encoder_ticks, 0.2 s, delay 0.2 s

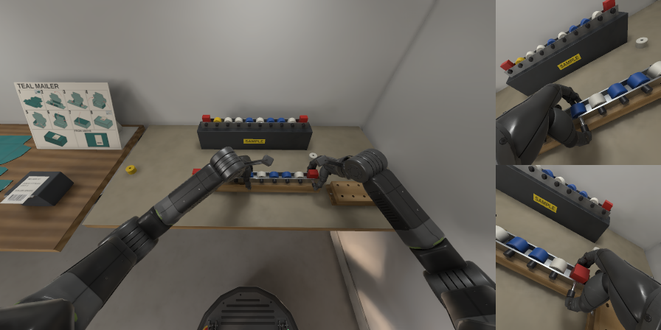R joints 27 42 -22 109 40 -75 36, 502 -247 69, 1 21 -98, 100 -2 1, 60, tips 14 8 125, 24 82 125, 6 83 125, -10 41 66, -21 39 59. L joints 44 14 -51 101 18 -85 59, 504 -6 68, 0 -21 -98, -100 0 0, 59, tips 15 -9 124, 24 -83 125, 6 -84 125, -10 -40 66, -22 -39 60. Torso joints 295. Base. Head 0 45. Camera 92 -2 585, 68 0 -73, 0 -100 0
2357,2521,1795,3289,2498,1200,2455,60,14,8,125,24,82,125,6,83,125,-10,41,66,-21,39,59,2549,2205,1469,3199,2249,1078,2721,59,15,-9,124,24,-83,125,6,-84,125,-10,-40,66,-22,-39,60,295,0,0,2048,2047,2559

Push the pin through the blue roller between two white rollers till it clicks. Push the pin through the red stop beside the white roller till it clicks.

2371,2513,1790,3269,2498,1202,2447,23,20,64,105,22,54,119,5,57,117,-10,41,62,-20,39,56,2558,2204,1474,3178,2261,1092,2705,22,20,-65,104,22,-55,119,5,-57,117,-10,-40,61,-20,-39,55,295,0,0,2048,2047,2558
